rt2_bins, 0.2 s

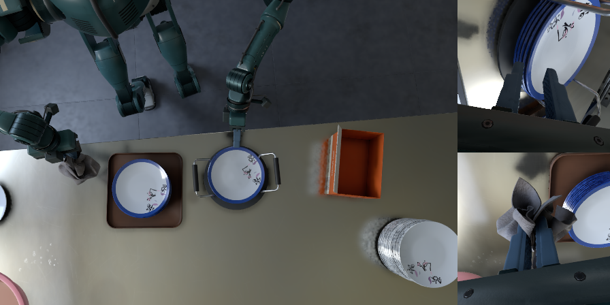R 463 -210 1007, 17 -3 -99, 8 100 -2, 7. L 540 260 880, 66 -23 -72, 67 -25 70, 24. Base. Camera 716 199 2000, -13 2 -99, 29 96 -2

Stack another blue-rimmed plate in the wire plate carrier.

0 128 128 128 128 128 128 241 117 111 144 130 137 119 200 128 128 128
